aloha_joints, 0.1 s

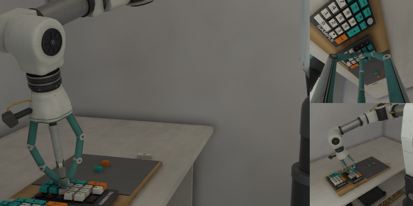R joints 82 7 -104 73 -100 88 -48, 499 24 61, -2 -28 -96, 45 -86 24, 14, tips 0 -14 199, 10 6 198, -12 7 199. Torso joints 396. Base. Camera 138 891 399, 20 -96 -20, -98 -20 1
[1.429, 0.124, -1.818, 1.274, -1.739, 1.541, -0.841, 0.08, 0.000, -0.014, 0.199, 0.010, 0.006, 0.198, -0.012, 0.007, 0.199, 0.396, 0.000, 0.000, 0.000]

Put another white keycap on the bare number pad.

[1.419, 0.004, -1.838, 1.149, -1.742, 1.596, -0.839, 0.00, 0.000, -0.010, 0.198, 0.006, 0.004, 0.197, -0.006, 0.003, 0.197, 0.396, 0.000, 0.000, 0.000]
